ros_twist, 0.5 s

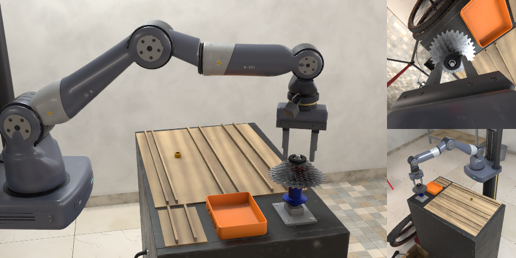R 711 -36 162, 0 0 -100, -98 17 0, 50. Base. Camera 508 -1065 624, -4 93 -36, 100 4 -1

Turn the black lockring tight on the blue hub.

twist: {linear: {x: 0.000, y: 0.001, z: 0.000}, angular: {x: 0.00, y: 0.01, z: 2.02}}
gripper: {position: 0.050}
cmd_vel: {linear: {x: 0.000, y: 0.000}, angular: {z: 0.000}}
